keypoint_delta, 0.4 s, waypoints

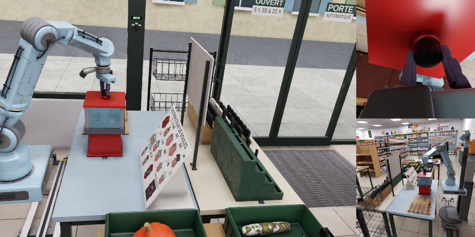R -305 518 1375, 0 100 0, 69 0 -72, 35. Base. Camera 1625, 4 42 91, 100 -9 0

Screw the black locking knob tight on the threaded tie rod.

R514501505540500482460500519 B500500500
